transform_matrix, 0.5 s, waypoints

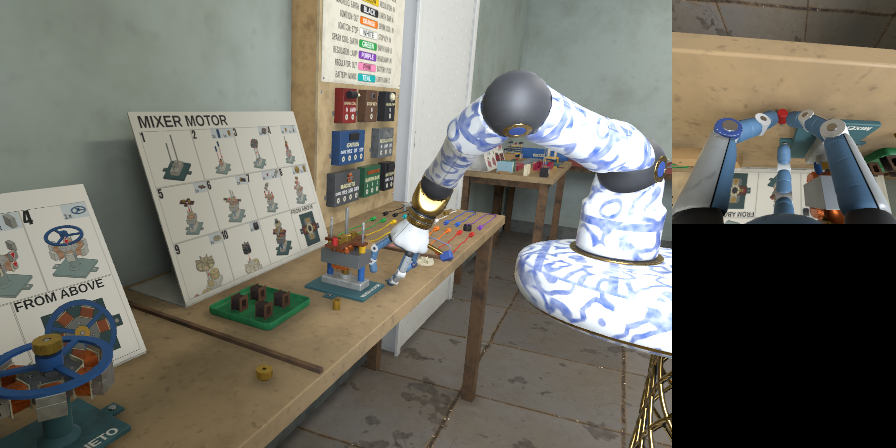R 498 60 20, 38 1 -93, 41 89 18, 32, tips 0 -16 147, 11 5 146, -37 21 147. Base. Camera 94 1051 412, 47 -85 -25, -87 -49 3
matrix: -0.829 0.413 0.376 0.498 0.451 0.893 0.014 0.060 -0.330 0.181 -0.926 0.020; gripper: 0.032; thumb: 0.000 -0.016 0.147; index: 0.011 0.005 0.146; middle: -0.037 0.021 0.147
base: 0.000 0.000 0.000

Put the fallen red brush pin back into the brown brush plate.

matrix: -0.800 0.532 0.277 0.504 0.549 0.836 -0.018 0.061 -0.241 0.137 -0.961 0.102; gripper: 0.031; thumb: 0.000 -0.011 0.146; index: 0.013 0.010 0.147; middle: -0.037 0.022 0.147
